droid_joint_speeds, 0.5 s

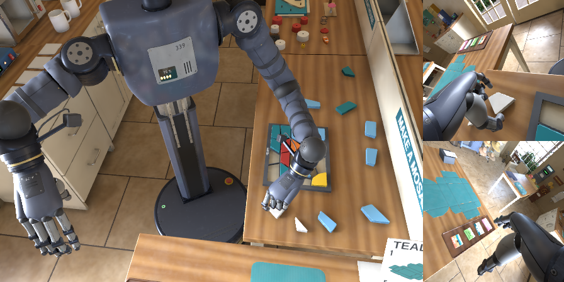R joints 59 68 -27 120 -110 97 -142, 482 -338 405, 0 0 -100, 100 0 0, 96, tips 15 -12 123, 21 106 124, 4 106 125, -13 107 122, -28 104 102. L joints 9 27 -15 101 60 -80 -55, 442 171 38, 0 -1 -100, -27 96 -1, 42, tips 14 -7 119, 15 -86 120, 6 -43 74, -10 -40 66, -21 -39 59. Torso joints 835. Base. Camera 882 -132 978, -62 17 -76, 36 93 -9

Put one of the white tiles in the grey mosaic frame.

[0.00, 0.00, 0.00, 0.00, 0.00, -0.01, -0.01, 0.00, 0.000, 0.000, 0.000, 0.000, 0.000, 0.000, 0.000, 0.000, 0.000, 0.000, 0.000, 0.000, 0.000, 0.000, 0.000, 0.00, -0.03, -0.01, -0.01, -0.06, 0.04, 0.07, 0.55, 0.000, 0.000, 0.000, 0.000, 0.000, 0.000, 0.000, 0.000, 0.000, 0.000, 0.000, 0.000, 0.000, 0.000, 0.002, 0.000, 0.000, 0.000, 0.000]
